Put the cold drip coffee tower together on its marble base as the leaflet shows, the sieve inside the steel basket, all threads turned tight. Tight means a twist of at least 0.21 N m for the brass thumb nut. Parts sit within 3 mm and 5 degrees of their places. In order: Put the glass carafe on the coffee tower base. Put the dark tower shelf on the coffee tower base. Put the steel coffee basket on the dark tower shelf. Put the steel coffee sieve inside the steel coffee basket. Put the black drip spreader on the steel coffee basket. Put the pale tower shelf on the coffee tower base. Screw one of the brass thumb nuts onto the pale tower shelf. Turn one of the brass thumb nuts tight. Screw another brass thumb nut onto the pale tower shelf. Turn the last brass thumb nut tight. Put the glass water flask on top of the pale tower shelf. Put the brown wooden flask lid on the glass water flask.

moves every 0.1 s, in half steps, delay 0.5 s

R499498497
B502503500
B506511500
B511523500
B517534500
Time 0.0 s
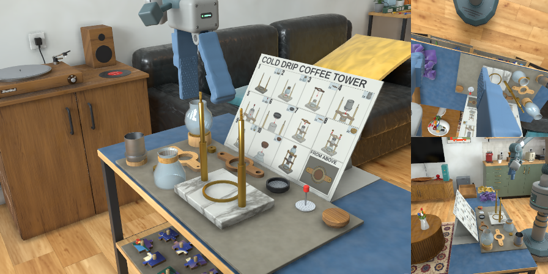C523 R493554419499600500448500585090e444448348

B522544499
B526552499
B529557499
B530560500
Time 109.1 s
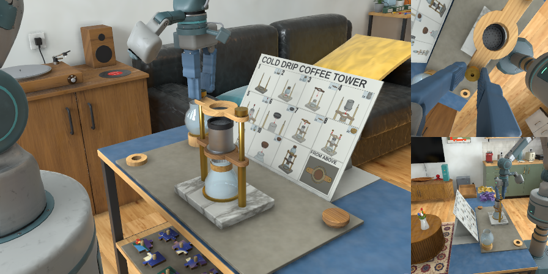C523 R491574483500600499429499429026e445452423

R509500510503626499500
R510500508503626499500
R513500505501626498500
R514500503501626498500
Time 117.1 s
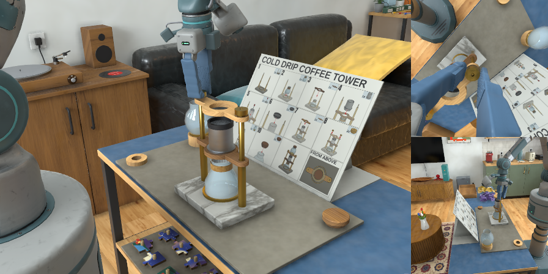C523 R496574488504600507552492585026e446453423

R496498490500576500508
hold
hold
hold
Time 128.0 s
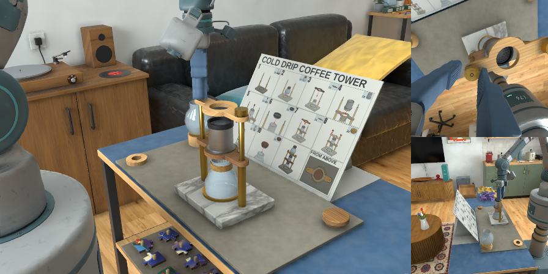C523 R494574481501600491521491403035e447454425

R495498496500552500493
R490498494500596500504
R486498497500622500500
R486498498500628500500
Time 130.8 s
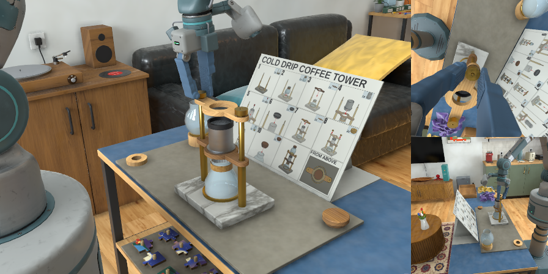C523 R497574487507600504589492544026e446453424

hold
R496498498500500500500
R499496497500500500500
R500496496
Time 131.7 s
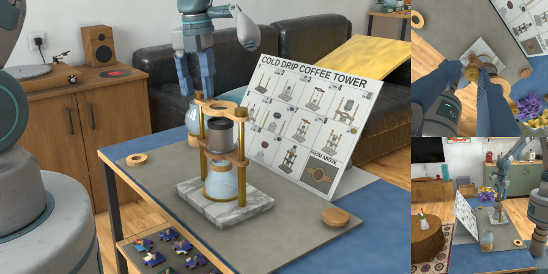C523 R497574484507600496591492458035e446453425

R500498515500376500500
R497496514500376500500
R493496512502374501500
R491496511502374501500
R487498510503376499500
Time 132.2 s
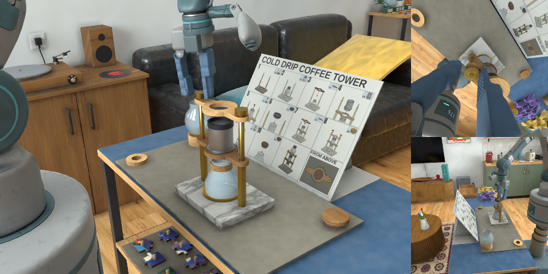C523 R498574485507600498598492479035e446453425

R484498507502376501500
R482498501502374501500
R483496499502374501500
R483496495502374501500
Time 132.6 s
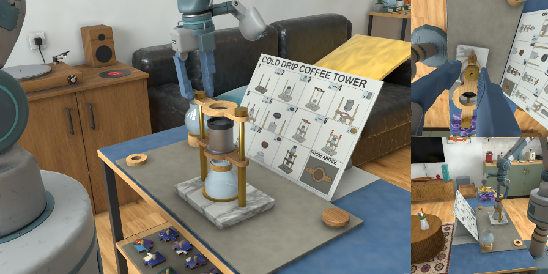C523 R497574488506600505577493563035e446453424

R482498491500376500500
R484498487499376502500
R486498486499374502500
R492498484499374502500
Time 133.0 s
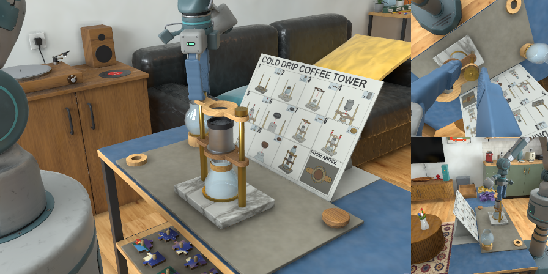C523 R494574489500600508500492600035e447453424

R493498480500376500500
R498498480500376500500
R502498479500374500500
R506498481498374499500
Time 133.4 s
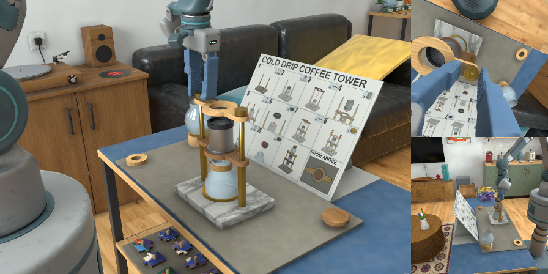C523 R490574488493600505423491563035e447454424

R509498484498376499500
R512498487498376499500
R515498489498376499500
R516496492500376500500
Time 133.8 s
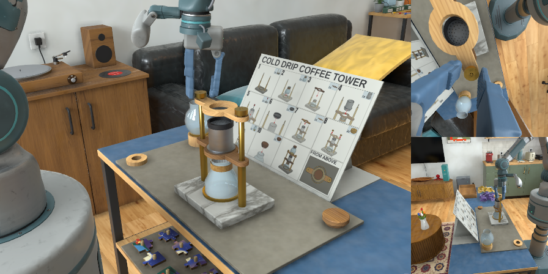C523 R490574484491600499403491479035e448454425

R515496495500376500500
R514498502500374500500
R511498505499382497485
R507498503499424497500
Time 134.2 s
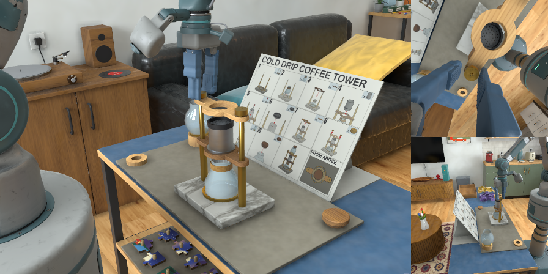C523 R492574482495600492455491411035e448454426

hold
R500498500
R500498500502500501500
R500498500502500501500
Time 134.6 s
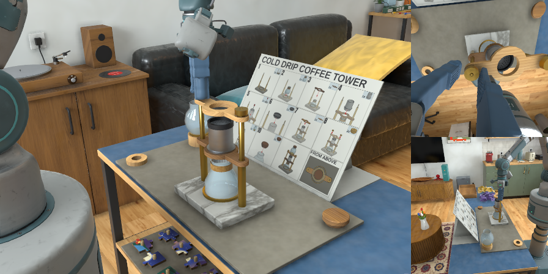C523 R495574482502600492541492409035e447454426

R499498497502508501493
R495498496500548500500
R490498494500590500500
R487498495502614501500
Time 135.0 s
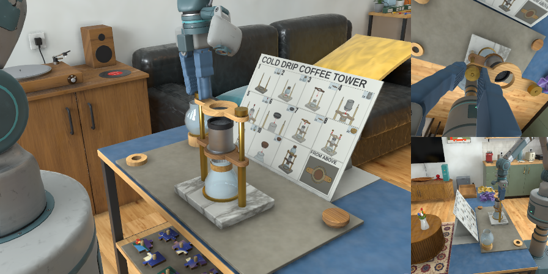C523 R496574482505600492560491421027e447454426

R486498498500620500500
R485498500500620500500
R486498503502620501500
R487498505502618501500
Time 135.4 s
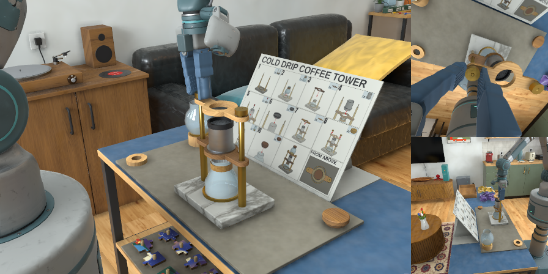C523 R495574482504600492551491414026e447454426

R491498507502618501500
R492498510500618500500
R494498510500618500500
R497498512503618499500
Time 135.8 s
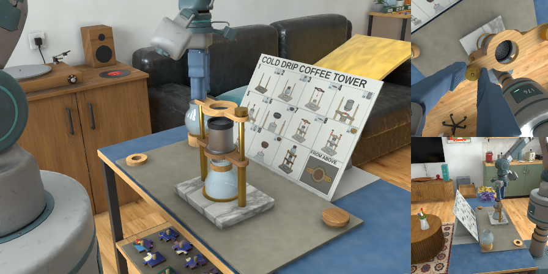C523 R492574482496600491462491408026e448454426

R500498511503618499500
R503498510503618499500
R505498509500618500500
R508498507500618500500
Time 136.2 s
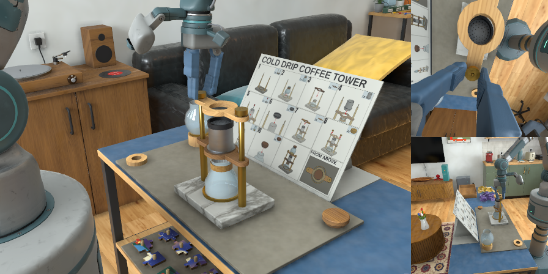C523 R490574484491600496406490467026e448454426

R508498506501618498500
R512498503501620498500
R513498501501620498500
R513498499502620501500
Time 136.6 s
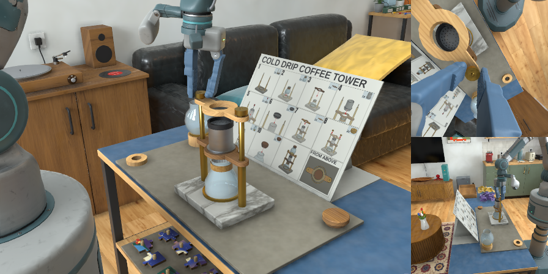C523 R491574487491600504413491548026e448454425

R513498495503620499500
R514498493501620498500
R511498489500620500500
R510498487500620500500
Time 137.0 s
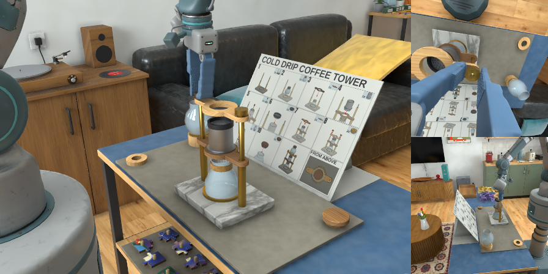C523 R493574489497600508477492597027e447453424

R508498486500612500500
R503498488499574497500
R500498494499530497500
hold
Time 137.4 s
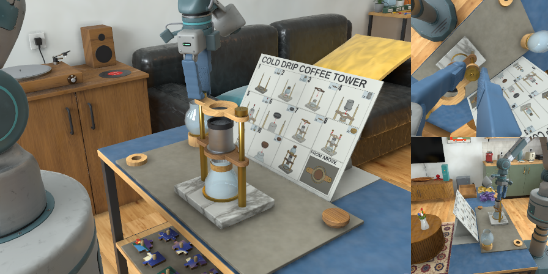C523 R495574489503600508548492587027e446453424

hold
R499500497500502500510
R499500497500502500509
hold
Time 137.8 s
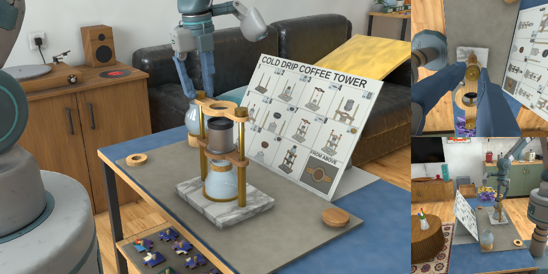C523 R497574486507600503593492535026e446453424

hold
R498494499
R499484497
R501472503
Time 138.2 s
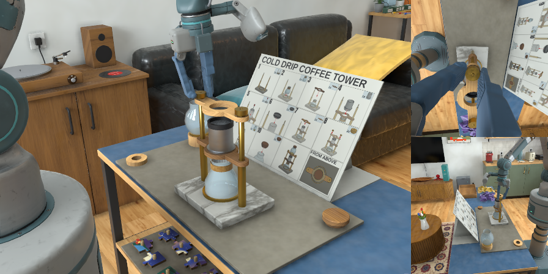C523 R497575486508600503594492533036e446453424

R505464519502504501500
R510466543499508502533
R514486571499512502500
R515508595499514502500
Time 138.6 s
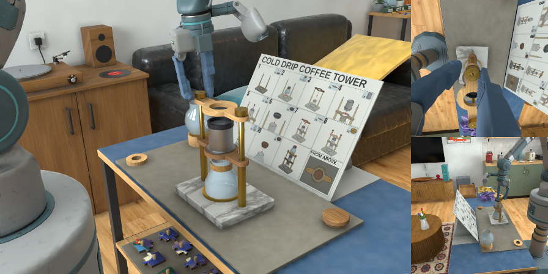C523 R497574486508600502594492532035e446453424

R512526607500516500500
R507530609502516501500
R504534606502516501500
R501536604502516501500
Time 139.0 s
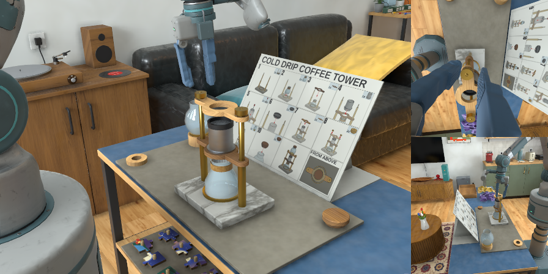C523 R499568495507600502596493527051e447455427

R498540605502516501500
R494542604502518501500
R489546599502518501500
R487548596502516501500
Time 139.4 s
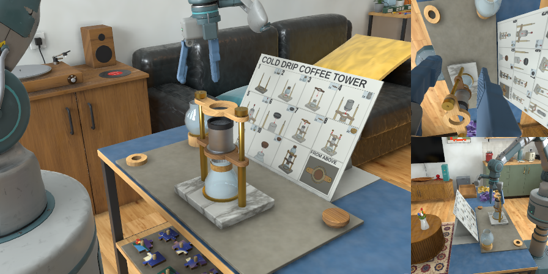C523 R501574517506600500598494516068e453467444

R485548585502514501500
R485546569502512501500
R488540545504510500500
R492532525504506500500
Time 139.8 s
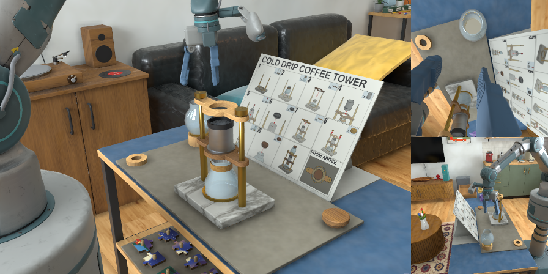C523 R500582536505600499600495506068e455479457

R494516508
hold
hold
R500496496500500500500
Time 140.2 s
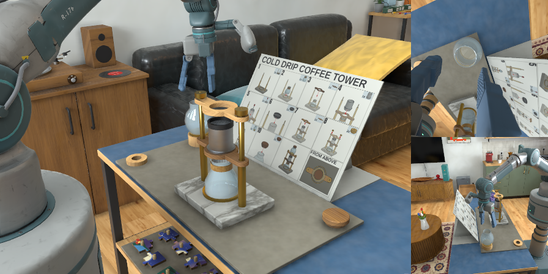C523 R497593553504600498600496496068e456497470

hold
hold
hold
R499498497
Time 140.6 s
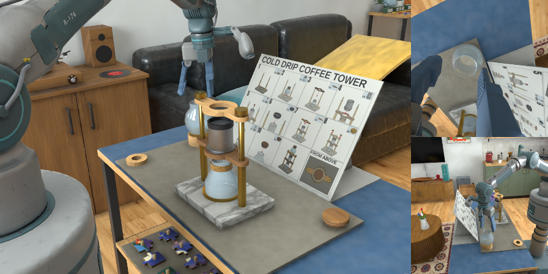C523 R496596555504600499600496494068e456502472

R499508497
R497524497
R495536496
R494536498
R496526498
R495514496
R495504496
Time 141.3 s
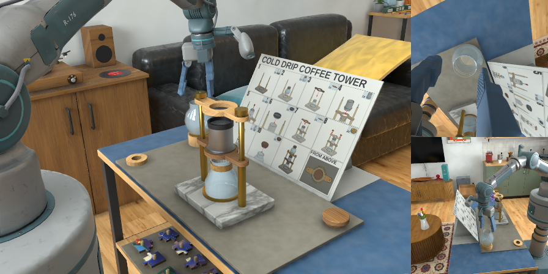C523 R496598555504600499600496494068e456503473

hold
hold
R499496497500500500476
hold
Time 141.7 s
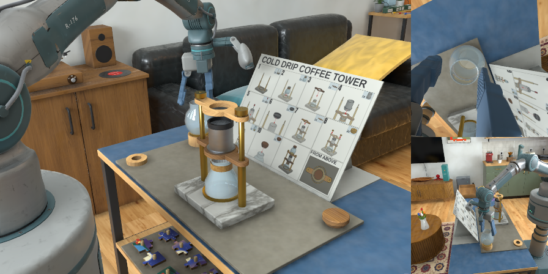C523 R495605555504600499600496494068e457506474

hold
hold
hold
R500496496500500500492
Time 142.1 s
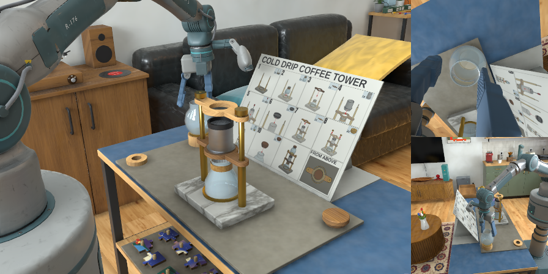C523 R495605555504600499600496494068e456506474

hold
hold
hold
hold
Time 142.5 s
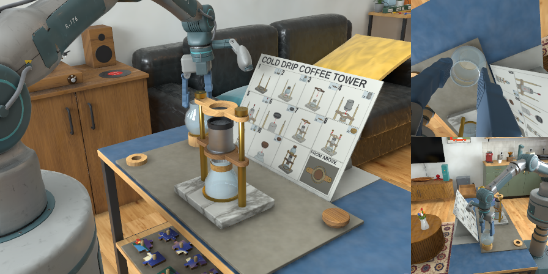C523 R495605555504600499600496494051e456506474

R500496496
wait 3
R499480497
R500464496
R501440492
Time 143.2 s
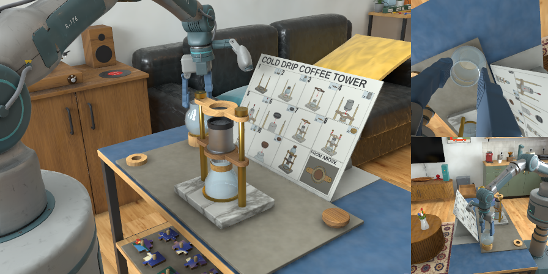C523 R495605555504600499600496494051e456506474

R502426484
R511412468
R517406449
R521404433
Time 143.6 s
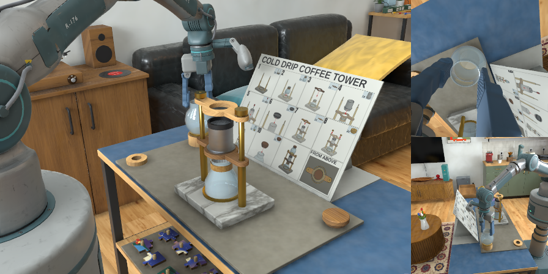C523 R495602555504600499600496494051e456504473

R520404424
R521410418
R522414414
R522418410
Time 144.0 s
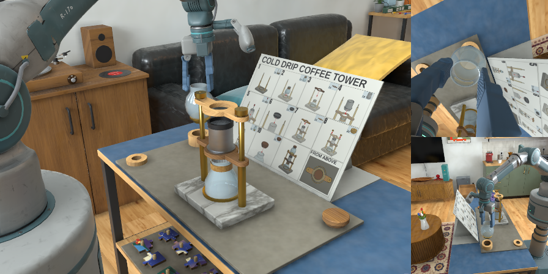C523 R497587549504600499600496494051e456492467

R521420407
R518426404
R518432399
R517438395
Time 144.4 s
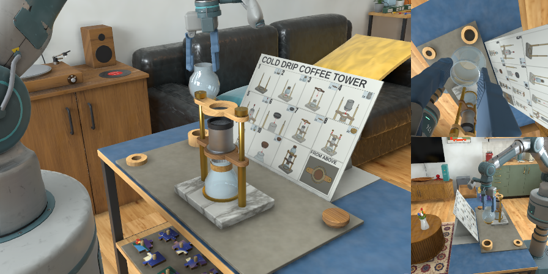C523 R502569534504600500600496494051e455476454

R517442390
R514450387
R512458386
R510470387
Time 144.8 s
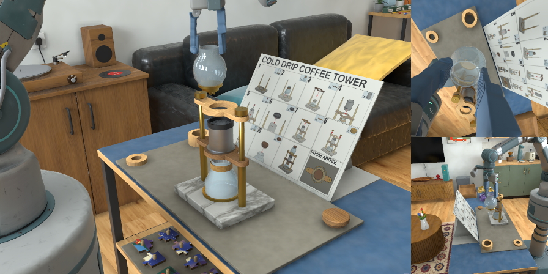C523 R506554515504600500600496494051e452463439

R508482391
R506496405
R504506422
R500514446
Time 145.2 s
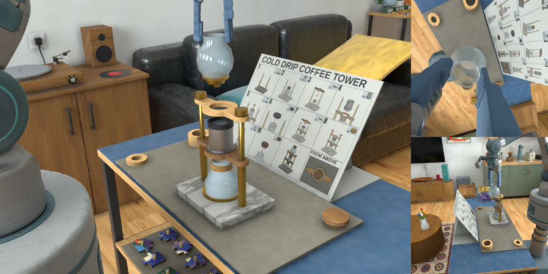C523 R509545496504600500600496494051e449455427

R498516467
R498510484
hold
hold
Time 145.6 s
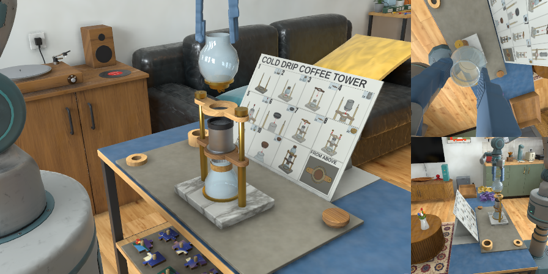C523 R511543474504600500600496494051e443448412

hold
hold
hold
R497498501
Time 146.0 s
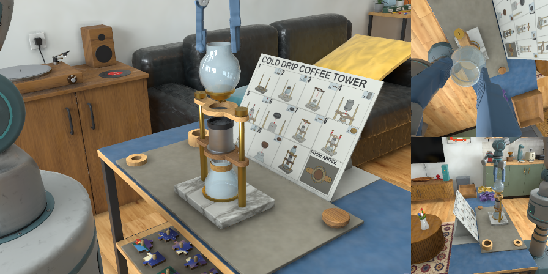C523 R511546469504600500600496494051e443448410

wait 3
R499502497
R498508499
R498514499
R496514498
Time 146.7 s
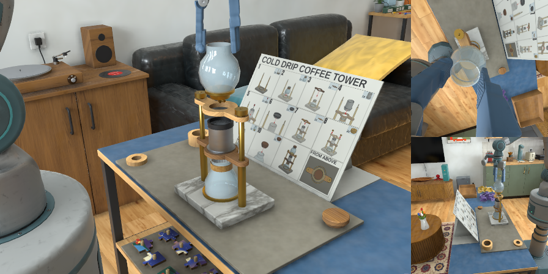C523 R511546470504600499600496494051e443448410

R497512497
R499508497
R499506497
R499504497
R499504497
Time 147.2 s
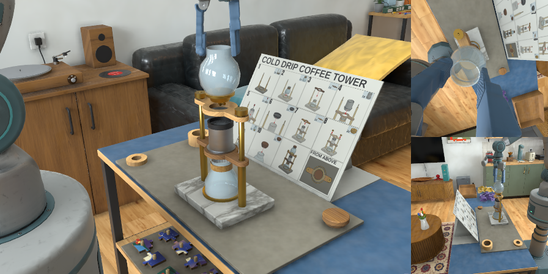C523 R511548470504600499600496494051e443448411

R498504499
R498506499
R498506499
R499504497
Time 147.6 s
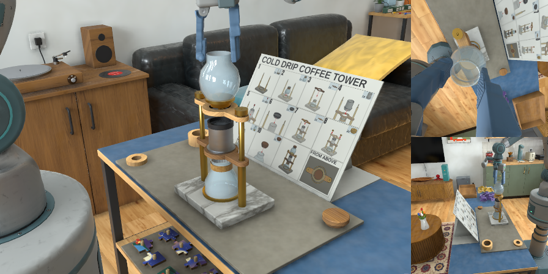C523 R511551470504600499600496494051e444448411

R497504497
R497502497
R499502497
hold
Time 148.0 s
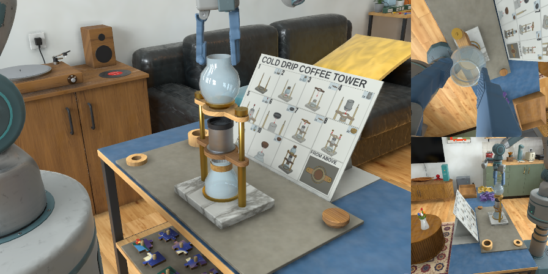C523 R511553470504600499600496494051e445449412

hold
R498500499500502500510
hold
hold
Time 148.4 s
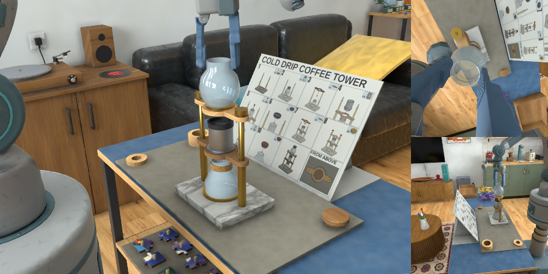C523 R511554470504600499600496494051e445449412

hold
R499498497
hold
R499490497
R501478498
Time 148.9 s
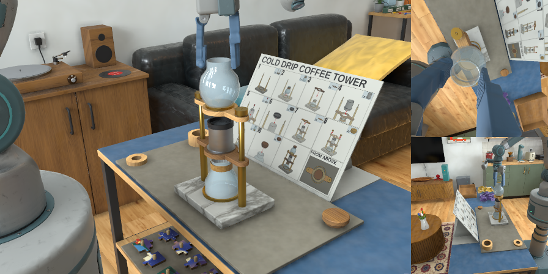C523 R511554470504600499600496493051e445449412

R510462496
R526450489
R554456479500500500510
R583476467
R601506459
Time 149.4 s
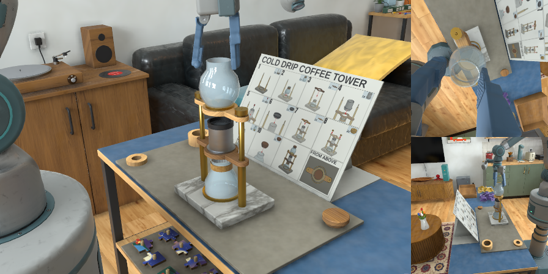C523 R511554470504600499600496493061e445449412

R604526458500500500500
R597544460500500500500
R589558461500500500500
R582572462
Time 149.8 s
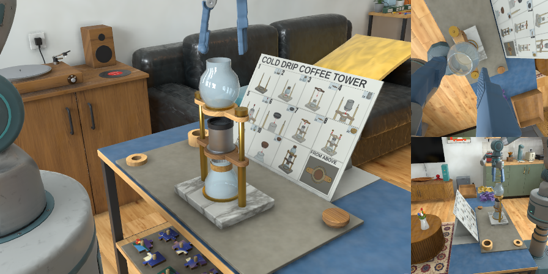C523 R519545467504600500600496493069e449450411

R575582464
R568588467501500498500
R560594469
R555598471500500500500
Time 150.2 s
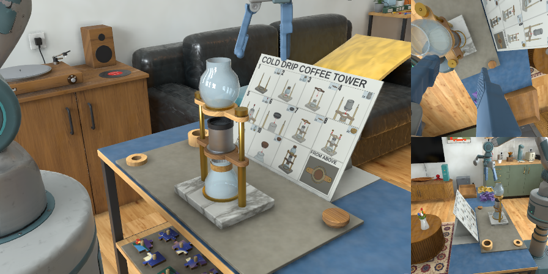C523 R540552460502600500600498493071e463457414

R549602475
R542606476
R537608478501500498500
R532610481
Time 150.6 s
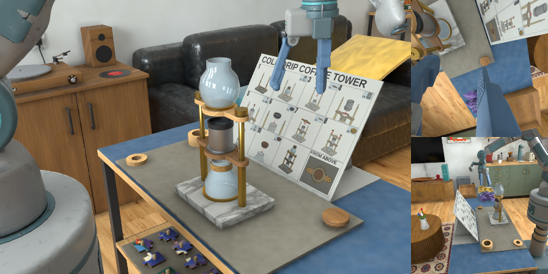C523 R556569453502600500600498493071e478466415

R527610483
R521606485501500498500
R513596488
R509580495
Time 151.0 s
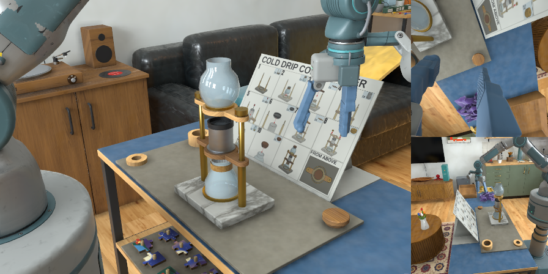C523 R565587449501600500600499493071e488475416

R502560496
R501536498
hold
R497500501
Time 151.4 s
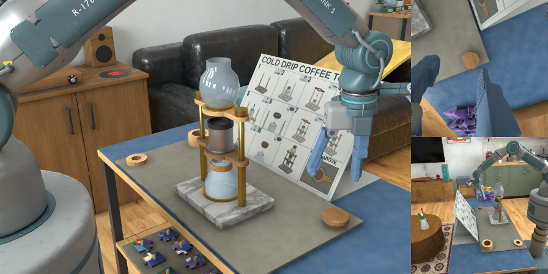C523 R572613444500600500600500493071e500492418

hold
hold
hold
hold
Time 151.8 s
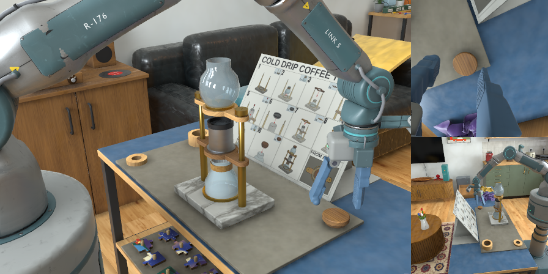C523 R573624444501600500600499493071e503498418

R497496501
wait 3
R496516500
R495536502
R493546501
R496538500
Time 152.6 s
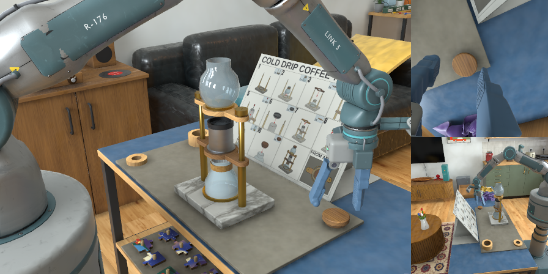C523 R573624444501600500600499493071e503497418

R494522500500500500500
R494510500
hold
hold
R497498501
